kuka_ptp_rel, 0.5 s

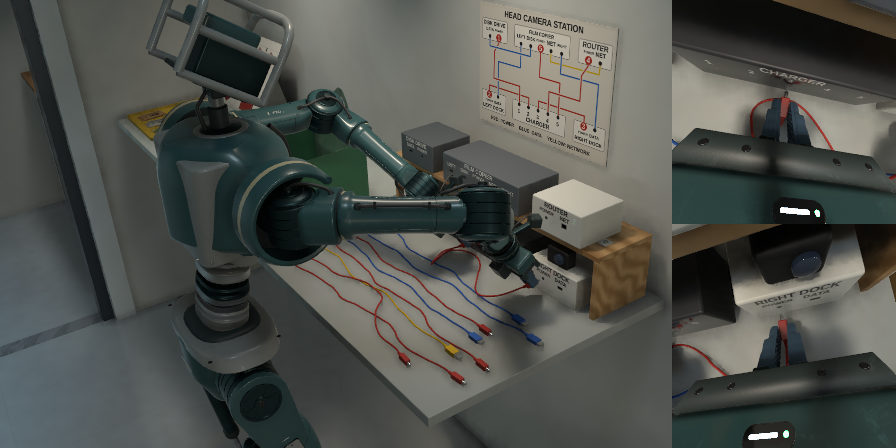R joints 93 42 -124 95 -132 43 -100, 581 -232 49, 57 0 -82, 0 -100 0, 11. L joints 89 4 -120 77 -124 56 -87, 582 -10 49, 57 0 -82, 0 -100 0, 11. Torso joints 482. Base. Camera -390 -1240 933, 40 79 -46, 86 -49 -9

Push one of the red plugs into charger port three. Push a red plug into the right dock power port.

R: PTP_REL {A1 -0.43, A2 -2.35, A3 0.24, A4 -4.94, A5 3.45, A6 -1.87, A7 -3.19}
R: GRIP(0.0)
L: PTP_REL {A1 -0.92, A2 -1.07, A3 0.46, A4 -5.54, A5 2.32, A6 -1.99, A7 -4.55}
L: GRIP(0.0)
